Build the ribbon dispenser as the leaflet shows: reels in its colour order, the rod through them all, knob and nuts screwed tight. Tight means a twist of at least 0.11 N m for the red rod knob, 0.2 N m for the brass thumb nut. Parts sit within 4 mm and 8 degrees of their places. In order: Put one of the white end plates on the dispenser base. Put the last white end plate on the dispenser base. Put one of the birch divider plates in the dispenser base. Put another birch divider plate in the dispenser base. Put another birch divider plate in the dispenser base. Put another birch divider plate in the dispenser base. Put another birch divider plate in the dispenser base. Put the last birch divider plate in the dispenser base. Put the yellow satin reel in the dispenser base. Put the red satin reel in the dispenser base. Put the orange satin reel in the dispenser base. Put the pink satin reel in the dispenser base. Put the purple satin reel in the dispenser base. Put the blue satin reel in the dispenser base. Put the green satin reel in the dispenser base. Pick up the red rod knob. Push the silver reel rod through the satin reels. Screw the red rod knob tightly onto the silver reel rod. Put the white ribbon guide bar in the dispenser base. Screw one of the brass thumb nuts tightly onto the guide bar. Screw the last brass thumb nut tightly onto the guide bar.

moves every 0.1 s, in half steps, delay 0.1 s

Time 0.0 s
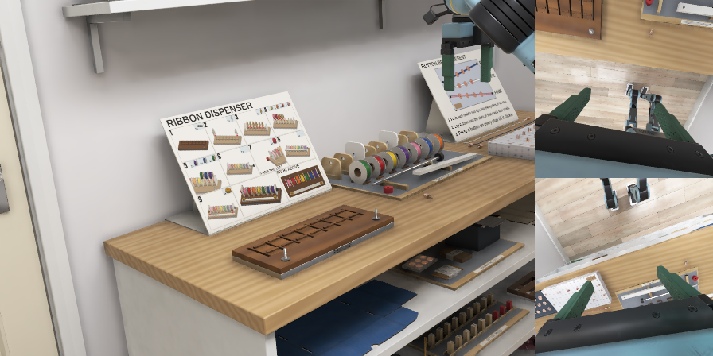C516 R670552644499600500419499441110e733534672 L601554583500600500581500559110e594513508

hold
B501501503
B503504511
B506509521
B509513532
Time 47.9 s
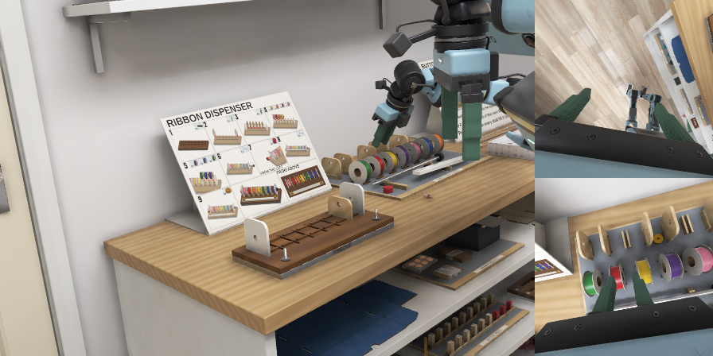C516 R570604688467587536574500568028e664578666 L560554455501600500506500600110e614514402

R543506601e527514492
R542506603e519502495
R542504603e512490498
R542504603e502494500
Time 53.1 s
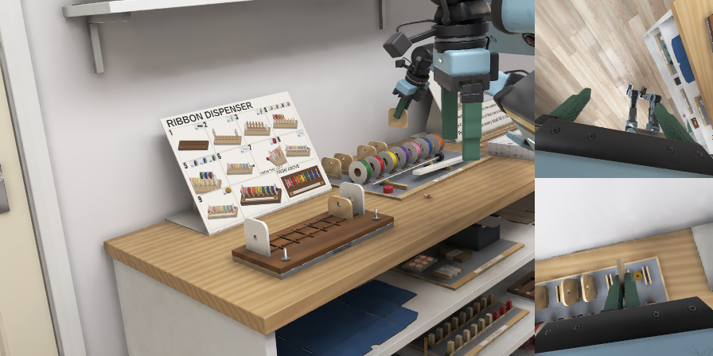C516 R593598742466586537573500568005e661575667 L560554455501600500506500600110e614514402

R491498479
R482498457
R472500438
R463498416e519512495
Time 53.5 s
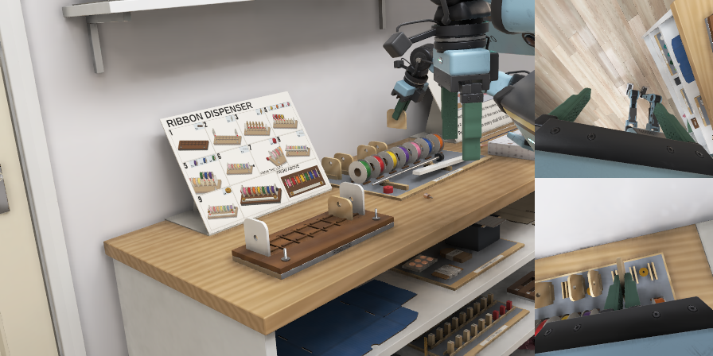C516 R589597733466586538574499568005e664576666 L560554455501600500506500600110e614514402

R459498403e513514496
R455498399
R454498397
R454498397
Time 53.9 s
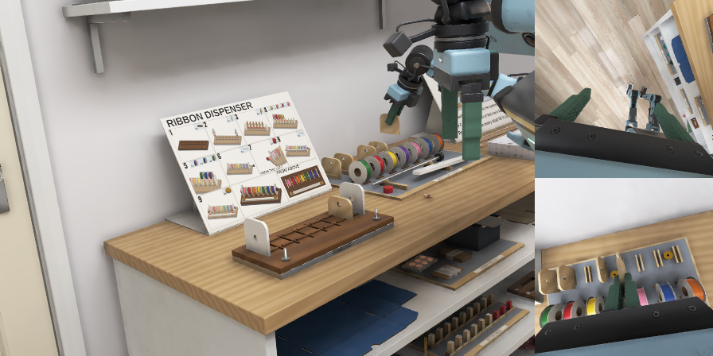C516 R580597712466586538574499568005e666577665 L560554455501600500506500600110e614514402

R454496397
R454498397e473492506
R454498397e465492507
R456496397498500500500e458486508
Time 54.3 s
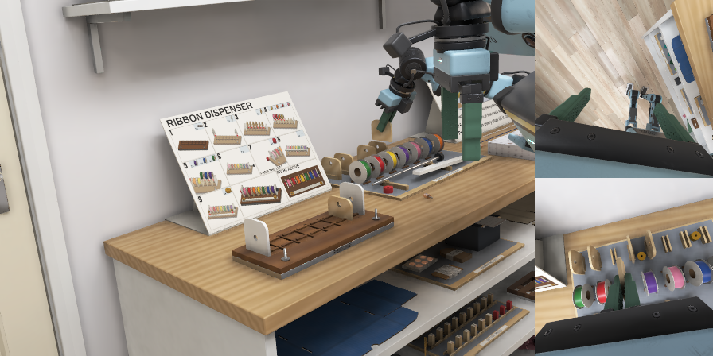C516 R570596690466586538574500568005e661575666 L560554455501600500506500600110e614514402

R455496399e451480507
R455498399e442478508
R453496399
R455498399
